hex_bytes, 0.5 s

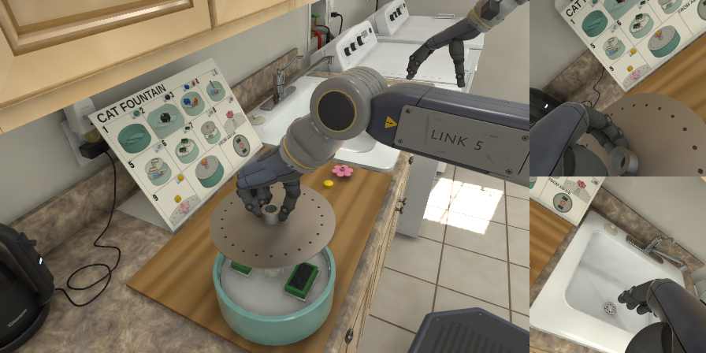R 397 296 796, 0 100 0, -77 0 64, 96, tips 15 -12 123, 21 106 124, 4 106 125, -13 107 122, -28 104 102. L -10 352 403, 0 100 0, 87 0 -48, 24, tips 15 -28 124, 24 -67 125, 6 -67 125, -10 -43 56, -22 -42 51. Base. Camera 1441, -4 58 82, 100 6 0

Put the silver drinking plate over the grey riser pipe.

8018038018008008000008008008008008008008008008008008008008008008006A089F8F3800800800E7E800800800800800800800800800800800800800800800800800800
